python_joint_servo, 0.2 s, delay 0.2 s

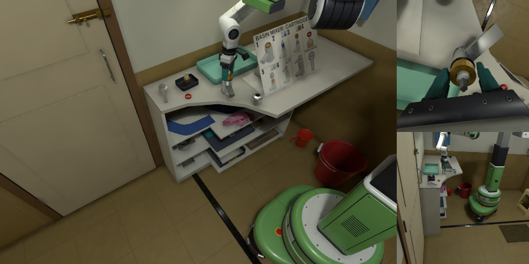R joints 42 93 -126 108 -99 55 -138, 701 33 905, 0 0 -100, -43 90 0, 57. Torso joints 522. Base. Camera 6 673 1587, 54 -35 -77, -58 -81 -4
arm.servo_j([0.730, 1.629, -2.194, 1.888, -1.722, 0.960, -2.404])
arm.gripper.move(0.057)
torso.move(0.522)
base.move(0.000, 0.000, 0.000)

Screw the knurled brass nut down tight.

arm.servo_j([0.729, 1.628, -2.195, 1.886, -1.721, 0.960, -2.406])
arm.gripper.move(0.037)
